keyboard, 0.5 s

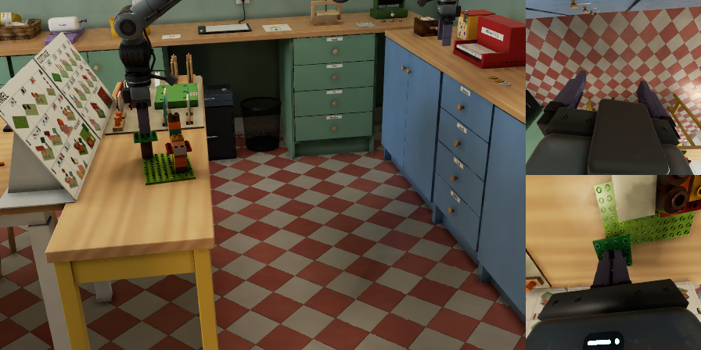R -345 535 1577, 0 100 1, 21 1 -98, 8. L 618 443 2146, 0 100 0, -13 0 -99, 94. Base. Camera 1389, -2 40 92, 100 4 0

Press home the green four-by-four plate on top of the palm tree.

R> a1 f12 s1
